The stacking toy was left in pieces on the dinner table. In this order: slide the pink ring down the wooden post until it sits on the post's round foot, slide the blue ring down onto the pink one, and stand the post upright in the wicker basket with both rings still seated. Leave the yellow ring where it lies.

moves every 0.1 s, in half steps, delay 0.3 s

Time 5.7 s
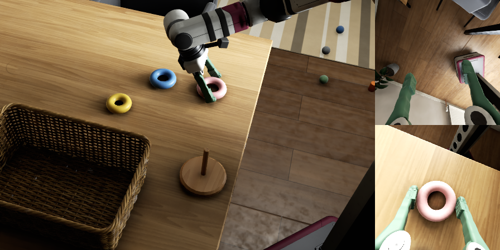C548 R533715474549587490481500402082e563643473 L562675243500600500451500587100e613623275

hold
R502488498500506500500
R500474494500514500500
R498454484500520500500
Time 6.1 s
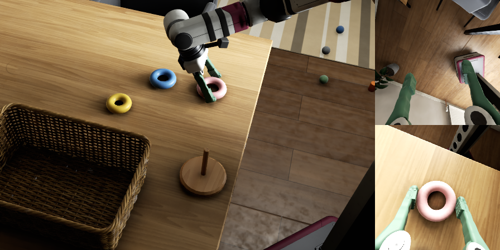C548 R533715474549587490481500402082e563643473 L562675243500600500451500587100e613623275

R495438468500524498500
R493434448498526498500
R492438428498530496500
R492446416498532496500
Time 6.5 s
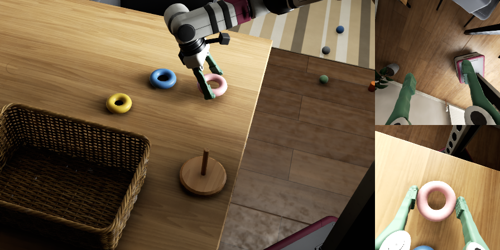C548 R533709472547587486472500404082e565639478 L562675243500600500451500587100e613623275

R490454410500534498500
R490462404500534500500
R490468402500534500500
R490474402498534500500
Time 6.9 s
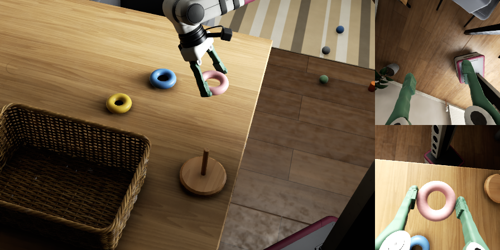C548 R531696457544587477452501412082e565631484 L562675243500600500451500587100e613623275

R488476400498534502500
R486478400498534502500
R486482400498534502500
R488484400498532502500
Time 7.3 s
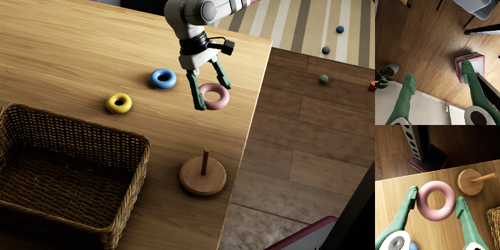C548 R529688436537587467431502428082e564633482 L562675243500600500451500587100e613623275

R488484404496532502500
R490490418496530500500
R492496434498526500500
R495502456500520500500
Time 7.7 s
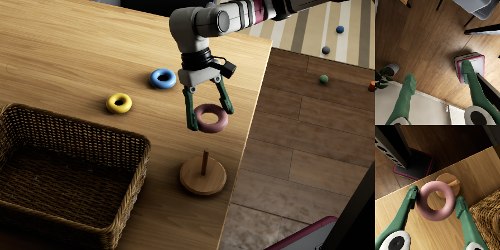C548 R526684414526587459415501447082e563644471 L562675243500600500451500587100e613623275

R497506476500512500500
R498504490500506500500
hold
hold
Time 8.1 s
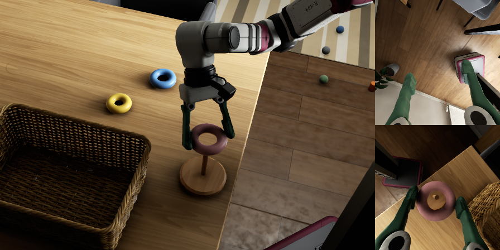C548 R524683399517586453406500466082e565655456 L562675242500600500451500587100e613623275

hold
R502514500
R504528500
R502548500
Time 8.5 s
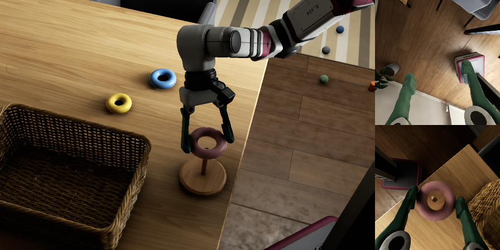C548 R524684398516587453405500468082e566655455 L562675243500600500452500587100e613623275

R500566502
R500572500
R500570500
R500560500
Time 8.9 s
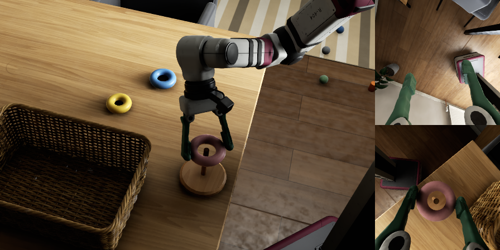C548 R524692398517586452405501468082e569658452 L562675243500600500451500587100e613623275

R500546500
R502528500
R500516502500500502514
R500508502
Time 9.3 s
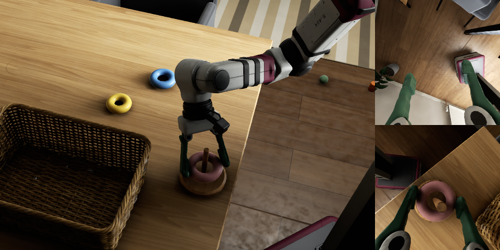C548 R524707398517586452405501468082e573661446 L562675243500600500451500587100e613623275

R500504500
hold
hold
hold
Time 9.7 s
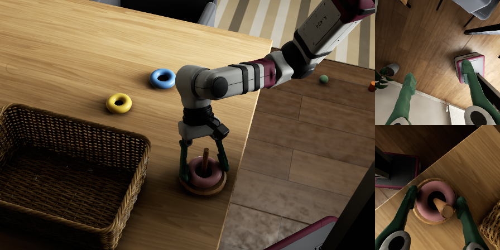C548 R524710398516586452405500468088e574661445 L562675243500600500451500587100e613623275

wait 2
R498490508500504500504
R494480518500510500500
R485476540500516500500
R477478563500520500500
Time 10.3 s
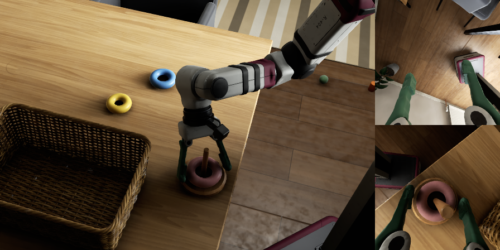C548 R524710398516586452405500468096e574661445 L562675243500600500451500587100e613623275

R472482583500524500500
R470484591500526500500
R468488593500526498500
R468490595500526498500
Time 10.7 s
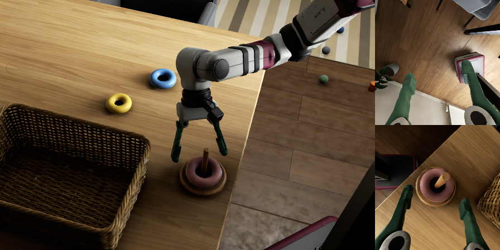C548 R520705412508587451401500484100e573655461 L562675243500600500451500587100e613623275

R468492595498526500500
R468494593498526500500
R468496595498526500500
R468496595500526500500
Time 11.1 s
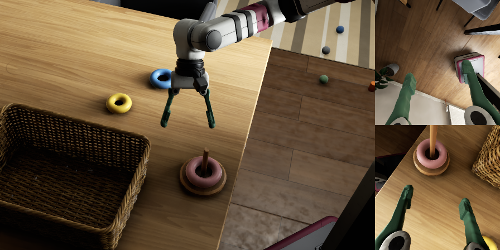C548 R513702430500587450400501501100e571645475 L562675243500600500452500587100e613623275

R468496595500528500500
R468498595500528500500
R466500595502528502500
R468502591504528502500
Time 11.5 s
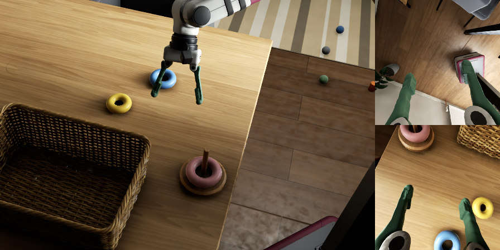C548 R506701451490586450402501522100e569632485 L562675243500600500451500587100e613623275

R474504581502526502500
R479508564502522502500
R485510542502516500500
R493510522500510500500
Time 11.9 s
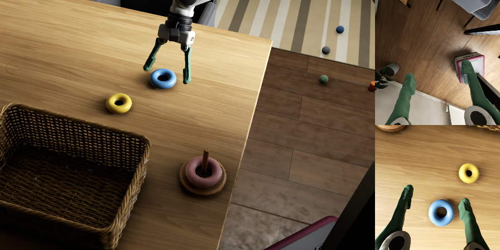C548 R499701472479587454409500542100e566626488 L562675243500600500451500587100e613623275

R496506508500504500500
hold
hold
hold
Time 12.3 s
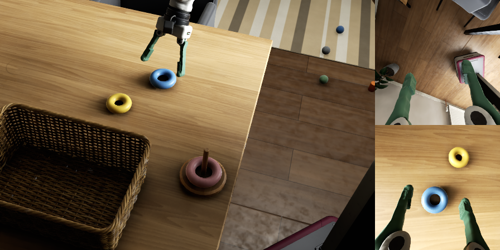C548 R496703480474586457414500552100e563626486 L562675243500600500451500587100e613623275

R500508502500500500486
R500518502
R498530502
R498540502
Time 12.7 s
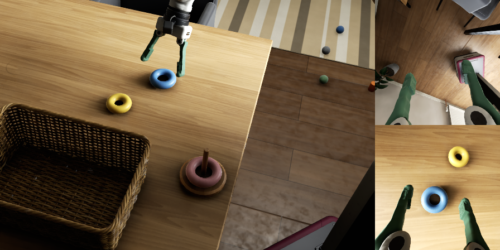C548 R496704480474586457414500552100e562626486 L562675243500600500451500587100e613623275

R500538500
R500528498
R500518500
R500512500
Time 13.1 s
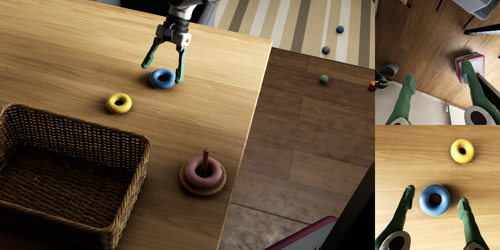C548 R496712480474586456414500552086e558632479 L562675243500600500451500587100e613623275

hold
hold
hold
R500500502500500500474
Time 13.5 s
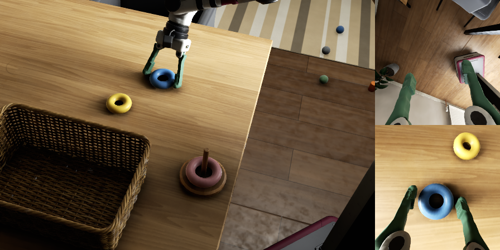C548 R496715480474586457414500552086e555634476 L562675243500600500451500587100e613623275

hold
hold
hold
hold
hold
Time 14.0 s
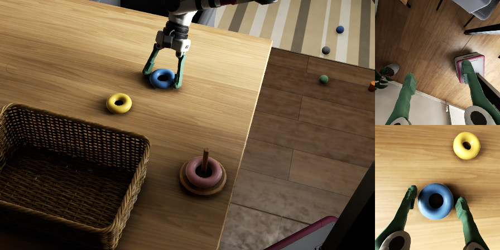C548 R496715480474586457414500552086e555634476 L562675243500600500451500587100e613623275

hold
hold
hold
hold
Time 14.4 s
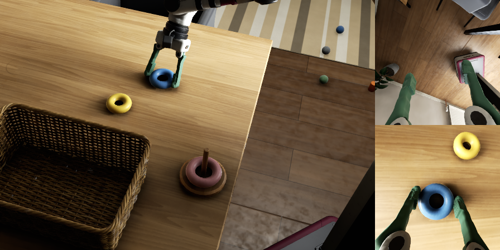C548 R496715480474586457414500552073e555634476 L562675243500600500451500587100e613623275

hold
hold
R502488498502498500500
R502474496502496500500
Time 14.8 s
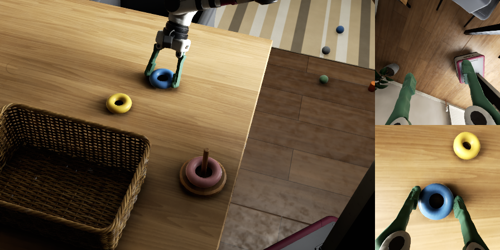C548 R496715480474586457414500552072e555634476 L562675243500600500451500587100e613623275

R506454484500492502500
R509438470498486500500
R517436448498484498500
R522440429498482498500
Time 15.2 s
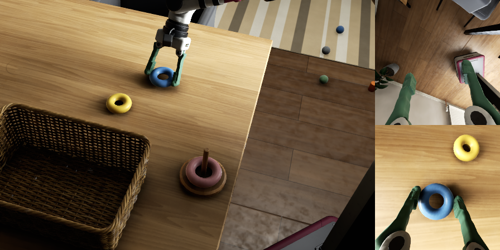C548 R496712480475587457414500550072e558632479 L562675243500600500451500587100e613623275

R528448417498482496500
R530456413498484496500
R532464411498486498500
R530472409498486500500
